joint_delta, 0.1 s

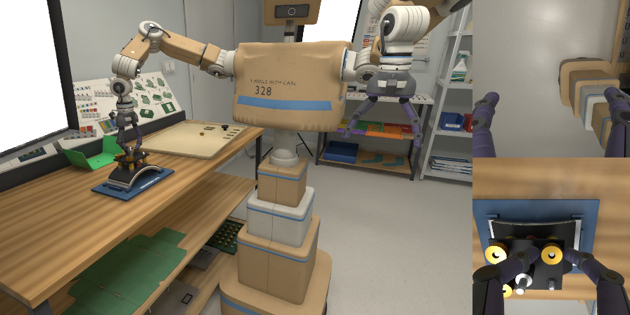R joints -43 126 16 96 -53 21 -55, 358 -508 124, 1 0 -100, -100 4 -1, 29, tips 0 -23 146, 0 22 146. L joints 143 35 -134 101 -74 38 -125, 389 332 284, 0 0 -100, 0 -100 0, 126, tips 0 75 146, 0 -74 147. Torso joints 504. Base. Camera 1069 297 485, -83 -41 -38, -44 90 -2

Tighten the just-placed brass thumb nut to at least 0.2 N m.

R497502500495500504498501t500500500i500500500 B500500500
